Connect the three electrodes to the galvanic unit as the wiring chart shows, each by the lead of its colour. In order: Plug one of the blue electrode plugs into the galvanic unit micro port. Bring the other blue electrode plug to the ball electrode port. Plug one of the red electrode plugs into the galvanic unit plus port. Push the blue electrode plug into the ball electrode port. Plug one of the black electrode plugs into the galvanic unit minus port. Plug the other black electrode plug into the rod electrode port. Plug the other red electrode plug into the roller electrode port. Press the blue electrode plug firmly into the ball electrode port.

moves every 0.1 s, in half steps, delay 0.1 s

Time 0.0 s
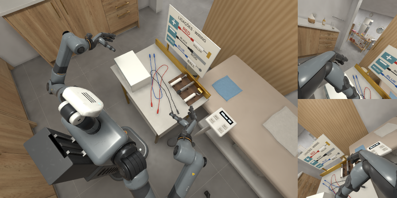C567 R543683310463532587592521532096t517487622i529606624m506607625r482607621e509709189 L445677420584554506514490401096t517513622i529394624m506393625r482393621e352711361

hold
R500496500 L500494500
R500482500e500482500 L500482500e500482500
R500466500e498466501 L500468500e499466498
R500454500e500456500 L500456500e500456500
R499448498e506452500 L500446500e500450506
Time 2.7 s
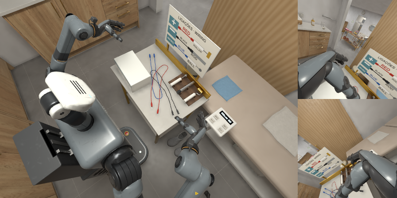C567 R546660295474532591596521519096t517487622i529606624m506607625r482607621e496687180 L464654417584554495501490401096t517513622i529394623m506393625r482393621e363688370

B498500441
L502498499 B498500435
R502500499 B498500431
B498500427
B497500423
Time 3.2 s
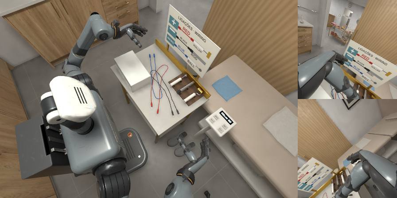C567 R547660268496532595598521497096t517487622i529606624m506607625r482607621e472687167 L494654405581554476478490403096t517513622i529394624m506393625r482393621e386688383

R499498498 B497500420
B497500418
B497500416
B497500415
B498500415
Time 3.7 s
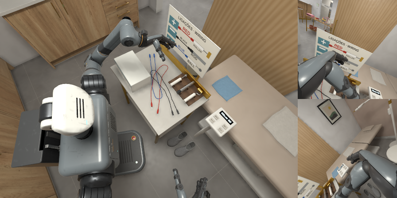C567 R538660233524532592592521468096t517487622i529606624m506607625r482607621e437687159 L529654380570554453450490414096t517513622i529394623m506393625r482393621e419688391

B498500413
B497500414
L499500498 B497500415
B497500417
R498500501 B497500419
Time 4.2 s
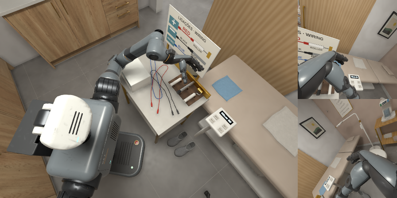C567 R519660201551532580578521441096t517487622i529606624m506607625r482607621e399687163 L556654344552554434426490434096t517513622i529394623m506393625r482393621e455688389

B497500422
L501500502 B498500425
B498500430
B498500434
B497500438
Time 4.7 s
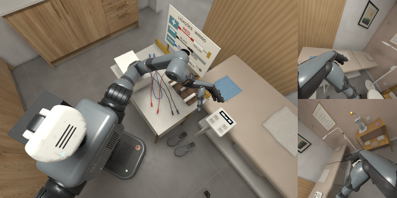C567 R493660179572532562558521421096t517487622i529606623m506607625r482607621e368687176 L569654305531554422410490457096t517513622i529394623m506393625r482393621e485687377

B498500443
R501500502 L499500502 B498500449
B498500455
L501500502 B499500461
B499500468
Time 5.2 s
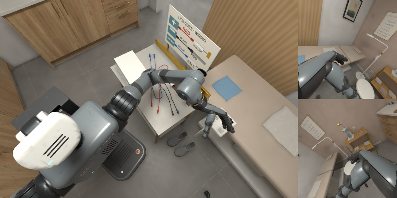C567 R471660168583532546540521411096t517487622i529606624m506607625r482607621e348687191 L572654276514554417403490477096t517513622i529394623m506393625r482393621e504688363

B499500475
B499500481
L501500502 B500500487
R502500501 L501500502
L501500502 B496500503
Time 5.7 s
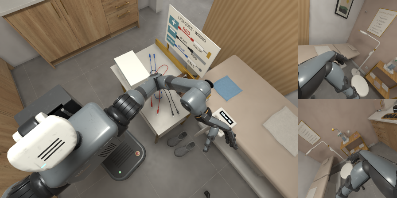C567 R461660165587532538532521408096t517487622i529606624m506607625r482607621e340687199 L571654263507554416402490486096t517513622i529394623m506393625r482393621e511688356

B488500514
B478500526
L495496510 B468499538
R496496507 B459498547
B451498555
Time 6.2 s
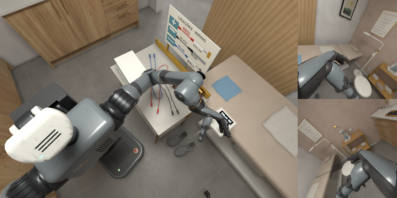C567 R463661173584532544538522410096t517487622i529606623m506607625r482607621e339687199 L566654278512554417403490479096t517513622i529394623m506393625r482393621e499688368

B444497562
L496498501 B439496569
B436495574
B433495574
B432495575
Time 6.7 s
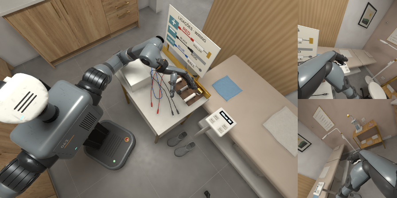C567 R462660205571532563559521422096t517487622i529606623m506607625r482607621e337687198 L536654332532554422411490456096t517513622i529394623m506393625r482393621e450688401

R499500498 B431495575
R499500498 L497498497 B433495574
B438496569
B443496564
B449497557
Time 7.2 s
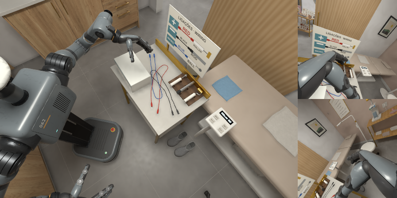C567 R451660239551532580578521442096t517487622i529606623m506607625r482607621e333687198 L486654382553554434426490433096t517513622i529394623m506393625r482393621e384688424

R505502494 B456497548
L505502496 B465498538
B474499527
R506502498 L508502498 B484499516
R505502496 L509502495 B494499508
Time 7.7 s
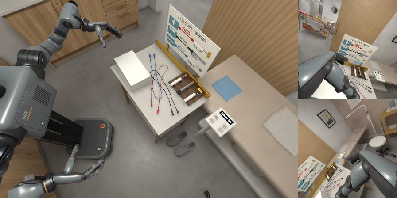C567 R439660258536532588587521456096t517487622i529606623m506607625r482607621e330687197 L449654405563554444439490421096t517513622i529394623m506393625r482393621e342688429

B504499510
B514500523
L505502503 B524500542
R506502505 L504502505 B533501558
B539502569
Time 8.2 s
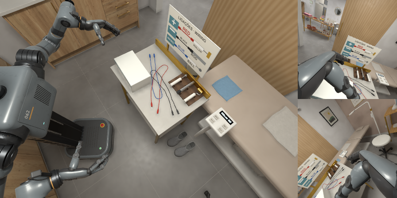C567 R446660263531532589590521461096t517487622i529606623m506607625r482607621e340687197 L448653410566554448444490418096t517513622i529394623m506393625r482393621e339688429

R506502505 B543503576
L501502502 B546504579
B546504576
L499500502 B544503571
B539503563
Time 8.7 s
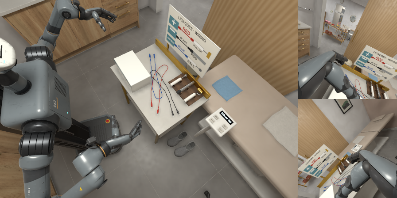C567 R478660296507532594597521486096t517487622i529606623m506607625r482607621e393687204 L442654439577554467467490406096t517513622i529394623m506393625r482393621e332688429

B533502554
B524502539
B514501522
L496498495 B505501508
R496498493 L498496492
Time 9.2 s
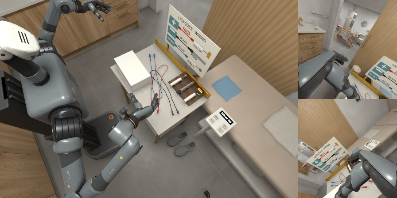C567 R495661323490532594598522503096t517487622i529606623m506607625r482607621e426687217 L434654457582554481484490402096t517513622i529394623m506393625r482393621e327688427

hold
hold
L503502503
R501500502
hold
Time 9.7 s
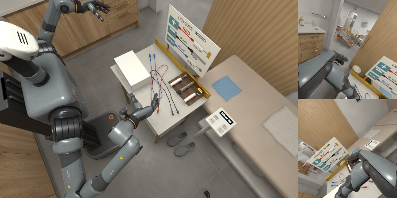C567 R495660322490532594598521503096t517487622i529606623m506607625r482607621e426687217 L434654456582554481484490402096t517513622i529394623m506393625r482393621e327688428

hold
hold
hold
B500500500
Lm500509501r500504501
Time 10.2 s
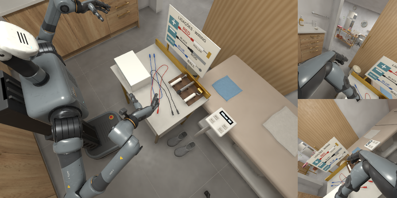C567 R494660322490532594598521503096t517487622i529606623m506607625r482607621e426687217 L434654456582554481484490402096t517513622i529394623m506393625r482393621e327688428

Lm500534493r502523500
Li500501500m500556472r505557482
Lm500552457r505561457
Lm500530461r503542450
hold
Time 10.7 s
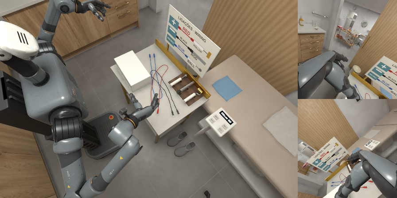C567 R494660322490532594598521503096t517487622i529606623m506607625r482607621e426687217 L434654456582554481484490402075t517513622i529395624m506447601r487446606e327688428

Lm500503491
Lm500500495r500500494
L500500500498500499500t500496501i499509501m500500496r500499496
L502502501491502492500t500491502i499514502
L505504503483504486500t500489502i499516498m500500499
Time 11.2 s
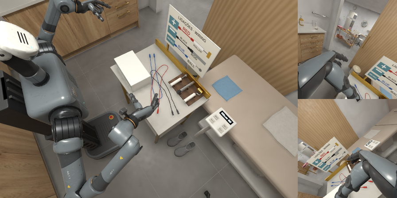C567 R494660322490532594598521503096t517487622i529606623m506607625r482607621e426687217 L434654456582554481484489402069t517512622i529397624m506456576r487460569e327688428

L507506502477506480500t500488500i499513492r500500499
L507508502474506477500t500489496i499512487
L507510502472506477500t500490492i499511487
L507508502472506475500t500488485i499510491
L507508502472506475500t500489487i499510496
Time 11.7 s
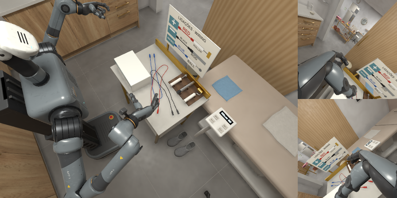C567 R494660322490532594598521503096t517487622i529606623m506607625r482607621e426687217 L436655457589533467476473407039t517494621i527421613m506456575r487460567e330696422

L507508502472506475500t500489491i499509499
L509508501472506477500t500490497i500505500
L509508501472508477500t500490499i500505500
L507508502472508475500t500498499i500503499
L507508502472506475500t500504500i500501500
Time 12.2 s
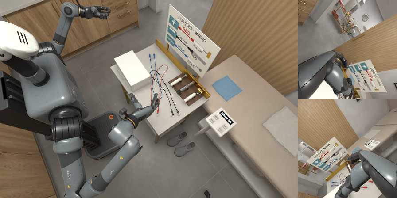C567 R494660322490532594598521503096t517487622i529606623m506607625r482607621e426687217 L438656457590502457462456418017t517478608i526432609m506456575r487460567e336706415

L507506502472506477500t500499500i500502500e534534469
L509506501472506477500
L509508501472506477500
L509508501472506477500t500496500
L509508501470506478500t501495498i500505498m500500499r500500499
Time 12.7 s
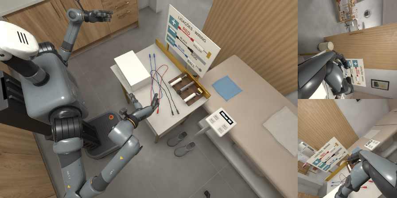C567 R494660322490532594598521503096t517487622i529606623m506607625r482607621e426687217 L440657457585471456447447434013t517476608i526436609m506456575r487460567e345715407

L509508501469506480500t500501500i500499500m500500499r500500499
L509508501467506481500t500499500i500501500m500499500r500500501
L511510501468504483500i500497501m500500501r500500501
L511510501468504483500
L509508501468506483500
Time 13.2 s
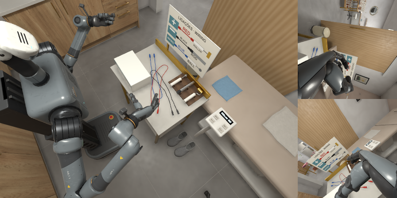C567 R494660322490532594598521503096t517487622i529606623m506607625r482607621e426687217 L442658458574443465433442454010t518473608i525437608m506456575r487460567e352720398

L511508501468506483500e504506480
L511508503468504483500e482500489
L509510501466506483500e486500488
L507510502466506483500e491500486
L509508501468504483500e488498487
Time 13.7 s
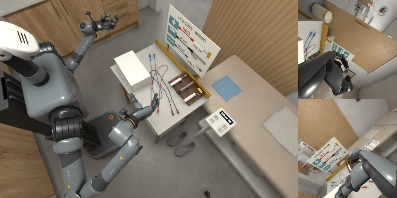C567 R494660322490532594598521503096t517487622i529606623m506607625r482607621e426687217 L445660459562424482422442476010t518472608i526435609m506456575r487460567e353721393

L511508501468504485500e488500489
L511508501468506483500e496502487
L509510501466506483500e495500489
L511510501466504485500e489498491
L511510501467504487500e493500492
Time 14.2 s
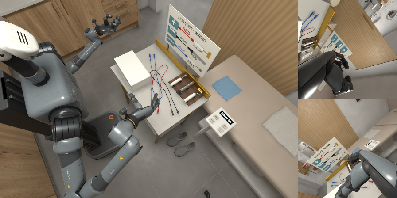C567 R494660322490532594598521503096t517487622i529606623m506607625r482607621e426687217 L447662460548413505413451497010t518472608i526435609m506456575r487460567e350721390

L511510501465506488500e495500491
L511510501465506488500e499502490
L513510500465504490500e500500492
L513510502465504488500e505502488
L511510503465506488500e511504482
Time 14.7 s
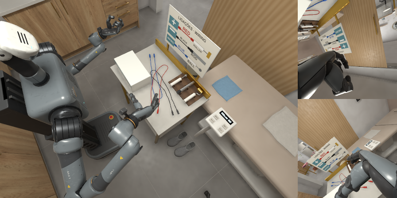C567 R494660322490532594598521503096t517487622i529606623m506607625r482607621e426687217 L450664461539414532408464514010t518472608i526435609m506456575r487460567e349721388

L511510501465506488500e516506478
L513510500465506488500
L511508501470504490500
L507506502482502495500
hold
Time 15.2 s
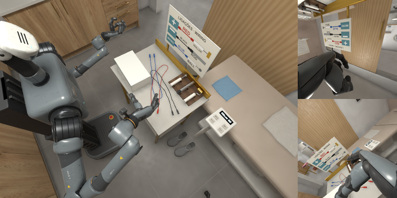C567 R494660322490532594598521503096t517487622i529606623m506607625r482607621e426687217 L453667463532424556406481528010t518472608i526435609m506456575r487460567e353723383

hold
L504504501486502496500
L509510501470504490500
L513512502464504490500
L515512502464504490500
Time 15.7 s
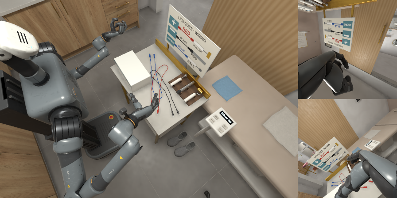C567 R494660322490532594598521503096t517487622i529606623m506607625r482607621e426687217 L454669463530431565406489532010t518472608i526435609m506456575r487460567e355723380

L515514502464504492500
L516516504464504492500
L516514504464504492500
L515514502464504492500
L515516502464504492500
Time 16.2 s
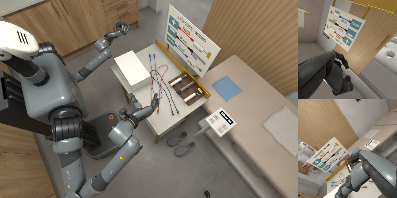C567 R494660322490532594598521503096t517487622i529606623m506607625r482607621e426687217 L458674465528454584407509535010t518472608i526435609m506456575r487460567e360724376

L515516502462504493500
L518518503462504493500
L520520502463504495500e516502505
L522522504463502497500e511502515
L520522504463502497500e512500517
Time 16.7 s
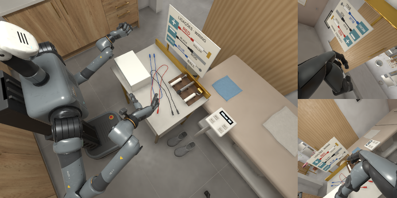C567 R494660322490532594598521503096t517487622i529606623m506607625r482607621e426687217 L463680466529483594409527532010t518472608i526435609m506456575r487460567e365724375

L520522504463502495500e514500512
L521522502463502495500e517500514
L523524501463502497500e513500523
L523526501464504498500e505500536
L524528503462502499500e502500547
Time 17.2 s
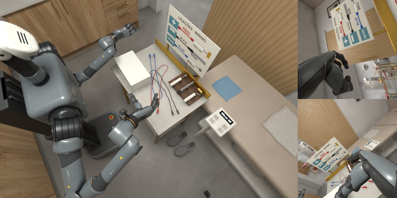C567 R494660322490532594598521503096t517487622i529606623m506607625r482607621e426687217 L469687467530515594411540522010t518472608i526435609m506456575r487460567e369724379

L526530503462500499500e502496554
L526532503462500499500e500494556
L528532502463502501500e502490560
L528530502463502503500e508490554
L528532504463500503500e522490537
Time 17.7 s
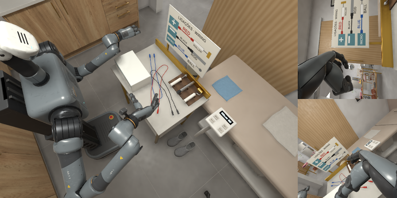C567 R494660322490532594598521503096t517487622i529606623m506607625r482607621e426687217 L476697467531547583412546507010t518472608i526435609m506456575r487460567e370723393

L530534503463498503500e532492524
L530536501461498503500e528490529
L532536501461500503500e522486539
L530536501464500505500e528486531
L528536504464498507500
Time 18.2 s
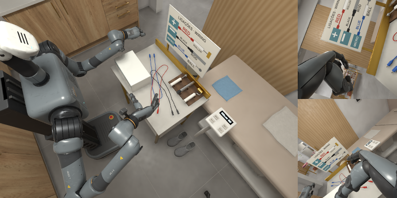C567 R494660322490532594598521503096t517487622i529606623m506607625r482607621e426687217 L484707467529573562410543490010t518472608i526435609m506456575r487460567e377720403

L530536501463498509500
L532536501463498509500
L530536501463496509500
L530536501464496511500
L530536503466496511500
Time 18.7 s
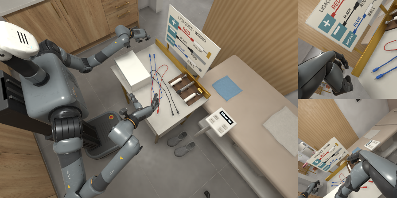C567 R494660322490532594598521503096t517487622i529606623m506607625r482607621e426687217 L492718467521592534408530475010t518472608i526435609m506456575r487460567e388716407

L530536503466496512500
L528536502467496514500
L525536501467496514500
L521540502469496514500
L518552503476496511500
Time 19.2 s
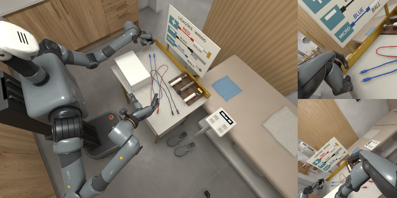C567 R494660322490532594598521503096t517487622i529606623m506607625r482607621e426687217 L499729466508600503407509465010t518472608i526435609m506456575r487460567e401709412

L515562502485498507500
L509558501
L502542501498500501500
L498522501
L500506500
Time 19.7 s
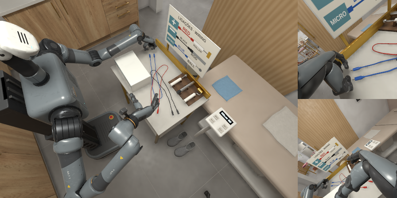C567 R494660322490532594598521503096t517487622i529606623m506607625r482607621e426687217 L502743466502599489407498463010t518472608i526435609m506456575r487460567e406705413

hold
hold
L501512496
L500526492
L500542487
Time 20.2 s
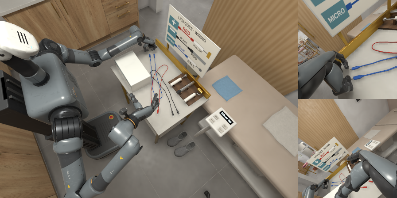C567 R494660322490532594598521503096t517487622i529606623m506607625r482607621e426687217 L502746466502599489407498463010t518472608i526435609m506456575r487460567e406705413

L500550485502500499500e488512493
L500548487e484510503
L500536492e489506504
L499528496
L498524499
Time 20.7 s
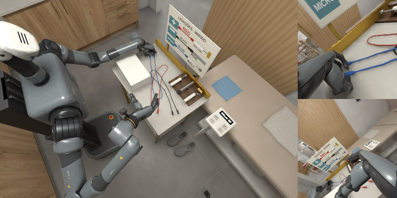C567 R494660322490532594598521503096t517487622i529606623m506607625r482607621e426687217 L502757463502600490407499463010t518472608i526436608m506456575r487460567e404707412

L498526499
L498530501i500499501
Li500499502
hold
hold
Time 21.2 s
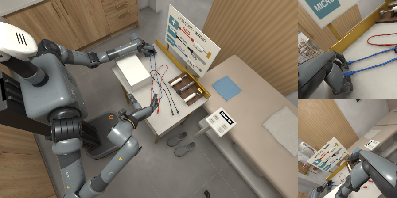C567 R494660322490532594598521503096t517487622i529606623m506607625r482607621e426687217 L503757463506599492407502463009t518472608i525437607m506456575r487460567e404708412

L496520499i500497503
L496510499
L498500501i500497503
L498494501
L498492501
Li500499500
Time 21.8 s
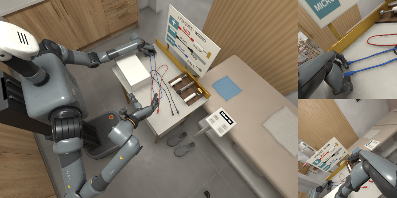C567 R494660322490532594598521503096t517487622i529606623m506607625r482607621e426687217 L502756463503599490407500463010t518472608i526435611m506456575r487460567e403708412

Li500501498
L500500500
Lt500502500i500499499
Lt500508501i501492500
Lt500511501i501487500
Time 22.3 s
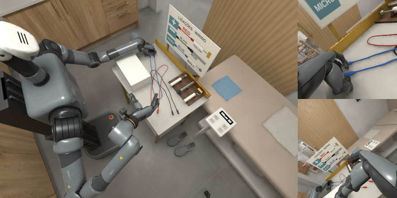C567 R494660322490532594598521503096t517487622i529606623m506607625r482607621e426687217 L502756463502600490407499463011t517473608i526435609m506456575r487460567e404708412

Lt500516507i502483507
Lt500515511i501485512
hold
Li500495506
Lt500502502
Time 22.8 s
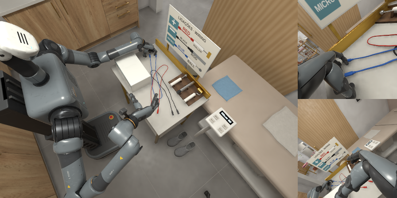C567 R494660322490532594598521503096t517487622i529606623m506607625r482607621e426687217 L502755463503600490407499463040t517492618i527414620m506456575r487460567e404708412

hold
hold
Li500497500
hold
Li500497499
